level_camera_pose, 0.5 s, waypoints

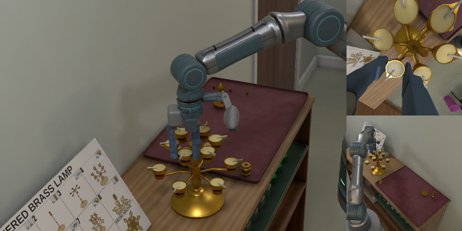R -4 900 1297, 0 100 -1, 100 0 -1, 40. Base. Camera 1961, -3 51 86, 100 6 0
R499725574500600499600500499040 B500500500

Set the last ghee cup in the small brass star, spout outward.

R499725574500600499600500499051
